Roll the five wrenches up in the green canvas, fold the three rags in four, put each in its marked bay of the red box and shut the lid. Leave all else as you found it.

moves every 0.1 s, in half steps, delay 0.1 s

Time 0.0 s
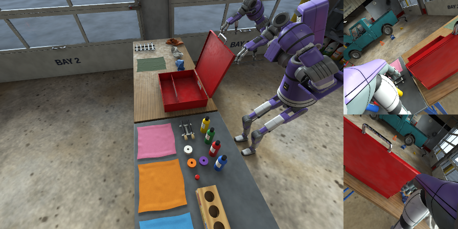C550 R614617559500600500402500482096t515488623i521606624m504606625r487607622e691612592 L609613451500600500598500518096t515512623i521394624m504394625r487393622e668595394

hold
L519494489
L547484474
L566478462
L570476460
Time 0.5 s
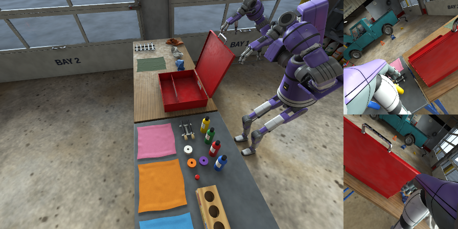C550 R614617559500600500402500482096t515488623i521606624m504606625r487607622e691612592 L616611447500600500598500518096t515512623i521394624m504394625r487393622e670594391

L568476461
L569476463
L571476462e543492463
L568476461e545490466
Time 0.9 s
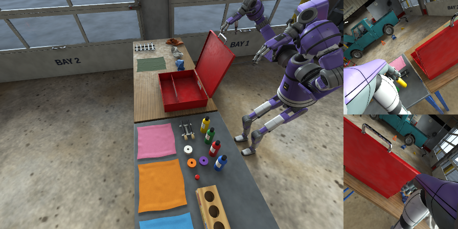C550 R614617559500600500402500482096t515488623i521606624m504606625r487607622e691612592 L631606439499600500598500518096t515512623i521394624m504394625r487393622e679593381

L570474460
L570476460
L551484472
L519494489
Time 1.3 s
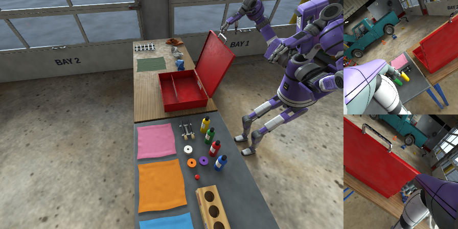C550 R614617559500600500402500482096t515488623i521606624m504606625r487607622e691612592 L646600430499600500598501518096t515512623i521394624m504394625r487393622e688592374

L502498499
hold
hold
hold
B500498500
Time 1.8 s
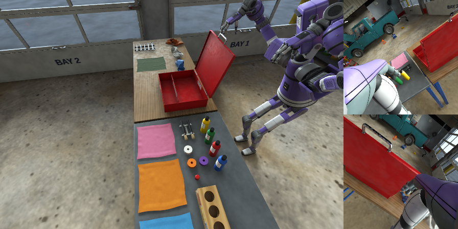C550 R614617559500600500402500482096t515488623i521606624m504606625r487607622e691612592 L648600430500600500598500518096t515512623i521394624m504394625r487393622e690592373

B500497500
B500495500
B500493500
B500492500
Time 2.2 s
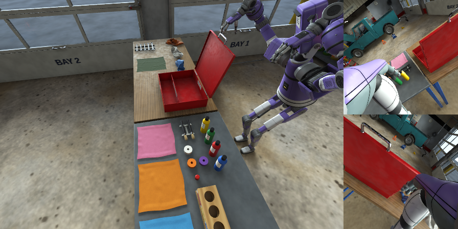C550 R614617561500600500402500482096t515488623i521606624m504606625r487607622e691612593 L647600431500600500598500518096t515512623i521394624m504394625r487393622e690592374

B500490500
B500488500
B500487500
B500486500
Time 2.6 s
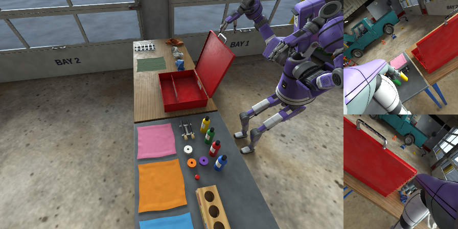C550 R613617565500600500402500482096t515488623i521606624m504606625r487607622e690612597 L646600436500600500598500518096t515512623i521394624m504394625r487393622e689592378

B500484500
B500483500
B500481500
B500479501
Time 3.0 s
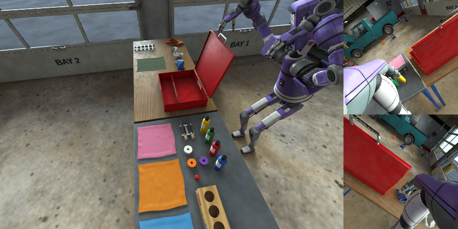C550 R612617572500600500402500482096t515488623i521606624m504606625r487607622e689612604 L645600443500600500598500518096t515512623i521394624m504394625r487393622e688592385

B499478501
B499477500
B500476500
B500474500
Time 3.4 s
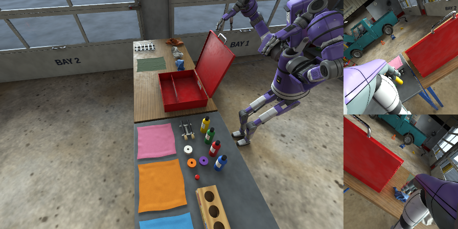C550 R610617582500600500402500482096t515488623i521606624m504606625r487607622e688612614 L644600453500600500598500518096t515512623i521394624m504394625r487393622e686592395

B500473500
B500472500
B500471500
B500470500
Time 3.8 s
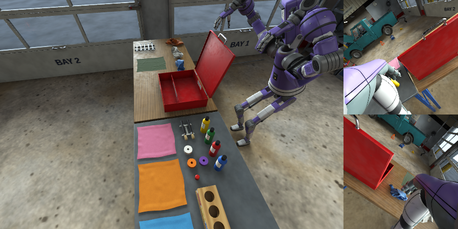C550 R608617594500600500402500482096t515488623i521606624m504606625r487607622e685612625 L642600465500600500598500518096t515512623i521394624m504394625r487393622e684592406

B500469500
B500468501
B500467501
B499465500
